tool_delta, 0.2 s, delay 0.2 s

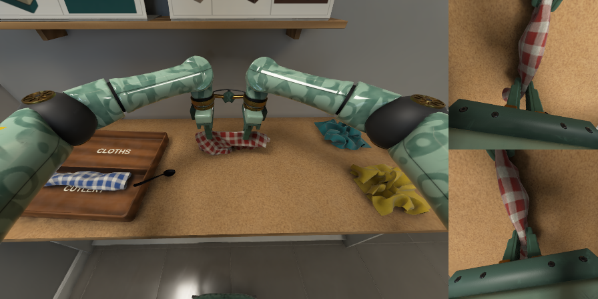R 78 354 421, -9 99 5, 0 -5 100, 13. L -54 353 421, 6 100 5, 0 5 -100, 11. Base. Head 0 46. Camera 1267, 0 72 70, 100 0 0

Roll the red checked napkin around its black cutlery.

R496482535501500500498 L498517535500500500498 B500500500
